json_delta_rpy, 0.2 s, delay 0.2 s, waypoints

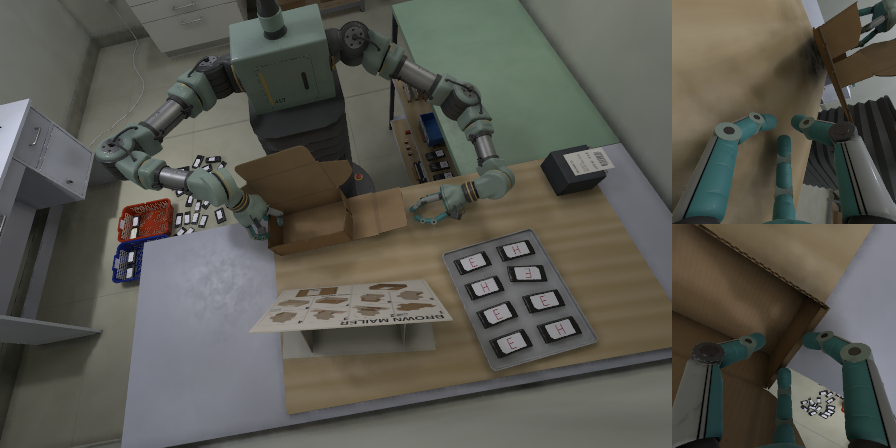R 474 -145 949, 2 22 -98, -9 -97 -22, 49, tips 0 -33 146, 28 16 146, -28 17 146. L 501 304 878, -6 -90 -44, -3 -44 90, 21, tips 0 18 147, 16 -9 147, -16 -9 147. Base. Camera 926 90 1785, -44 -4 -90, 17 98 -13

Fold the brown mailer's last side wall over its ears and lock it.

{"right": {"position": {"x": 0.3, "y": -0.2, "z": -6.2}, "rotation": {"roll": 0.0, "pitch": 0.2, "yaw": -0.1}, "grip": 0.39, "index": {"index_x": 4.7, "index_y": 3.8, "index_z": 1.8}, "middle": {"middle_x": -3.1, "middle_y": 2.2, "middle_z": 1.8}}, "left": {"position": {"x": -0.3, "y": -10.3, "z": -0.7}, "thumb": {"thumb_x": 0.0, "thumb_y": -0.5, "thumb_z": 0.3}, "index": {"index_x": -1.1, "index_y": 0.9, "index_z": -0.9}, "middle": {"middle_x": 0.8, "middle_y": 0.6, "middle_z": -0.9}}, "base": {"forward": -0.1, "left": -0.3, "turn_left": 0.0}}
